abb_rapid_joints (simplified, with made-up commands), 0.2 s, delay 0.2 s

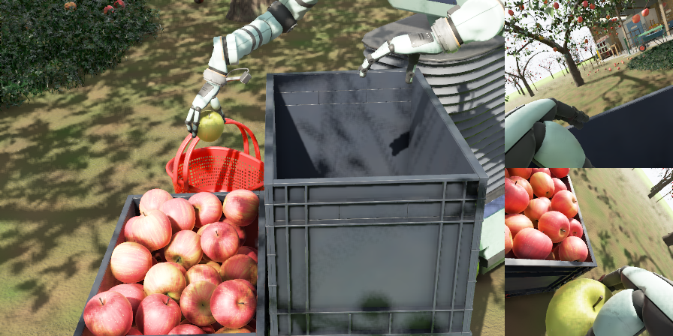R joints 30 49 -10 103 50 -76 51, 568 -350 441, -13 -3 -99, 99 -4 -12, 78, tips 13 -8 104, 18 87 105, 3 79 106. L joints 19 80 8 134 88 -40 38, 519 206 699, 8 -50 -86, -87 39 -31, 81, tips 13 10 103, 18 -89 104, 3 -89 105. Torso joints 6. Camera 1450 1022 1104, -54 -72 -44, -79 61 -5
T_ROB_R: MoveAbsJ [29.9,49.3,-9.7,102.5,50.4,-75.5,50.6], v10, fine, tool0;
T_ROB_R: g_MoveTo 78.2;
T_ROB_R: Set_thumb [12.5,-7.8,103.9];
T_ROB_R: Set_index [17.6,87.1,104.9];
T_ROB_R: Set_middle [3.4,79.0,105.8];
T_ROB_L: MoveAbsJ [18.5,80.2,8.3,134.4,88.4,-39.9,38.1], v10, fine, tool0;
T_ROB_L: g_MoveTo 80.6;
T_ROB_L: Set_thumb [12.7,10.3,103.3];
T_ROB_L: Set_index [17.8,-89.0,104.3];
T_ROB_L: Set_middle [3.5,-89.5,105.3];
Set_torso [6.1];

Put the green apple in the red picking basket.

T_ROB_R: MoveAbsJ [15.9,51.0,-5.6,106.2,42.2,-71.4,53.4], v300, fine, tool0;
T_ROB_R: g_MoveTo 63.2;
T_ROB_R: Set_thumb [12.9,10.4,106.9];
T_ROB_R: Set_index [16.4,74.3,107.9];
T_ROB_R: Set_middle [3.6,71.4,105.4];
T_ROB_L: MoveAbsJ [18.6,80.2,8.2,134.4,88.3,-39.9,38.1], v10, fine, tool0;
